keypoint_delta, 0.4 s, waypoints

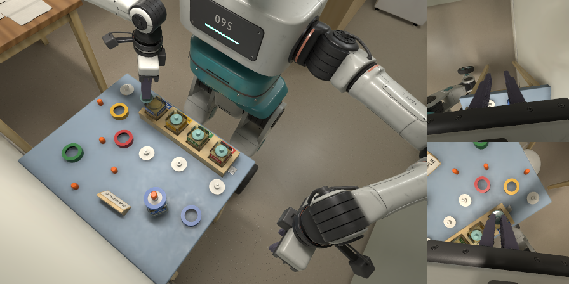R -143 650 499, -15 99 -3, -20 1 98, 13. L 204 620 81, 0 100 0, -60 0 -80, 32. Base. Camera 800, 8 88 46, 100 -9 0

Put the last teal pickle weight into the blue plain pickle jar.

R518512510501500507503500498 L500500500 B500500500
